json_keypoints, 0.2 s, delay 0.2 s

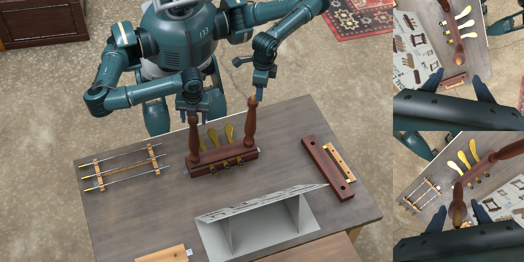R 386 -66 325, 0 0 -100, 42 91 0, 58. L 392 173 400, 3 2 -100, -85 53 -1, 68. Base. Camera 1405 -355 1750, -56 16 -82, 31 95 -2
{"right": {"points": [385.9, -65.5, 445.2, 369.2, -101.0, 325.2, 402.4, -30.2, 325.2]}, "left": {"points": [388.5, 170.9, 520.0, 354.7, 197.0, 399.4, 429.3, 149.9, 400.6]}, "base": [0.0, 0.0, 0.000]}

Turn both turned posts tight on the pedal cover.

{"right": {"points": [386.0, -65.5, 444.9, 401.6, -101.5, 324.9, 370.3, -29.9, 324.8]}, "left": {"points": [382.1, 152.0, 481.7, 339.3, 161.2, 361.6, 425.7, 143.5, 361.8]}}
